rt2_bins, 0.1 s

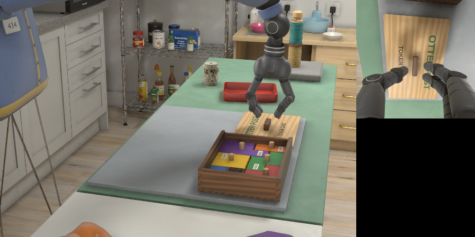R 878 148 81, -4 0 -100, -99 11 4, 36, tips 0 -30 177, 15 29 178, -15 28 178. Camera 888 -1516 643, -16 93 -34, 98 17 0

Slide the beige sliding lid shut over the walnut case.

0 128 128 128 128 128 128 195 128 128 128 128 128 128 128 128 128
